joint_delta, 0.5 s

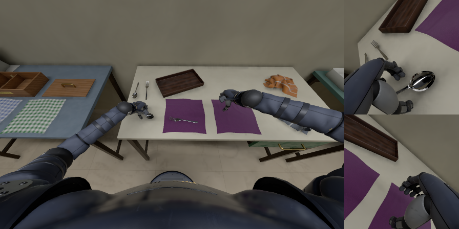R joints 63 68 -85 114 33 -52 66, 534 -297 994, 9 0 -100, 100 0 9, 60, tips 15 9 124, 21 85 126, 4 84 125, -12 85 122, -27 84 111. L joints 26 38 -47 93 26 -53 31, 552 197 863, 0 -1 -100, -97 23 0, 54, tips 14 -12 124, 24 -81 126, 7 -82 125, -10 -40 64, -21 -39 57. Torso joints 826. Base. Head 0 57. Camera 120 0 1524, 54 0 -84, 0 -100 0

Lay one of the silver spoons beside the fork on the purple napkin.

R500500500500500500500501t500501500i500500500m500500500r500500500l499504499 L504506504519504483503502t500501500i500499500m500500500r500500502l500500502 B500500500
